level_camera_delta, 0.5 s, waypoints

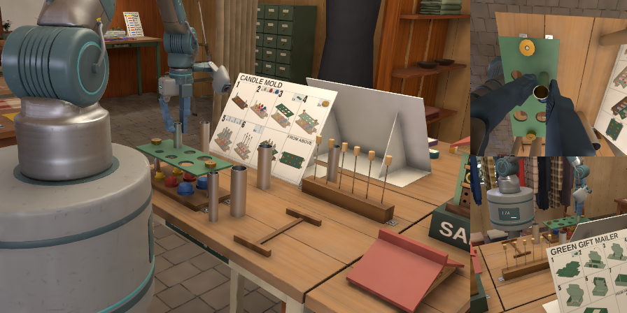R -147 365 1275, 0 100 -1, 88 1 48, 23. Base. Camera 522, 1 33 94, 100 -3 0

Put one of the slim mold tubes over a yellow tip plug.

R500522500500500500478 B500500500
